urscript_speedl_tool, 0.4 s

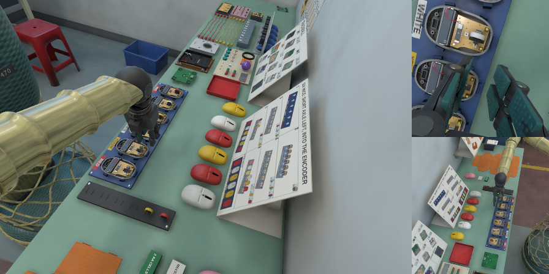R -117 558 470, 5 98 18, 96 0 -28, 32. Camera 632, 10 75 65, 99 -13 0

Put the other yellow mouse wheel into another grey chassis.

speedl(in_tool([-0.193, 0.088, -0.039, -0.01, 0.03, 0.00]), a=5)
rq_move(183)
